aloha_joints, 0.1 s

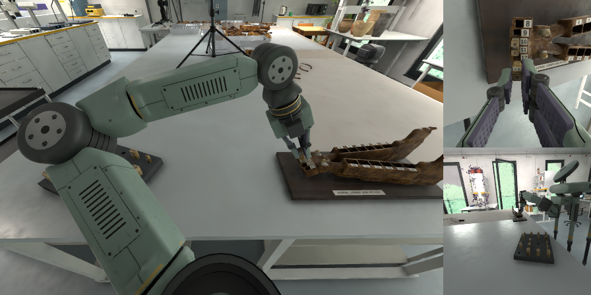R joints -53 110 62 123 51 71 -78, 553 -215 145, 0 -50 -87, 0 -87 50, 11. Torso joints 617. Base. Head -1 43. Camera 239 -1 451, 73 -1 -68, -1 -100 0
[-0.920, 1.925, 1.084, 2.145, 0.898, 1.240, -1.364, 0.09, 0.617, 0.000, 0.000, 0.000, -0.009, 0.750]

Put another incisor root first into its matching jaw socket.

[-0.916, 1.925, 1.091, 2.149, 0.904, 1.233, -1.365, 0.06, 0.617, 0.000, 0.000, 0.000, -0.009, 0.750]
